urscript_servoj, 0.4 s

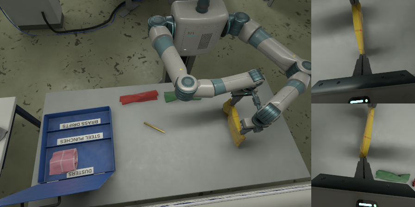R joints 93 -7 -89 92 93 -91 99, 477 184 1041, 0 0 -100, 0 -100 0, 2. L joints 92 33 -89 90 91 -93 -122, 663 184 1042, 0 0 -100, 0 100 0, 2. Torso joints 757. Base. Camera 939 -376 2045, -45 8 -89, 12 99 4
servoj([1.6235, -0.1203, -1.5468, 1.6048, 1.6199, -1.5852, 1.7280]) # right
rq_move(252) # right
servoj([1.6091, 0.5779, -1.5457, 1.5773, 1.5921, -1.6164, -2.1370]) # left
rq_move(251) # left
set_torso([0.757])
set_base([0.000, 0.000, 0.0000])

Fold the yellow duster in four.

servoj([1.6087, -0.0954, -1.5530, 1.6341, 1.6089, -1.5731, 1.7318]) # right
rq_move(255) # right
servoj([1.6001, 0.5565, -1.5517, 1.5662, 1.5843, -1.6139, -2.1271]) # left
rq_move(255) # left
set_base([0.000, 0.000, 0.0003])
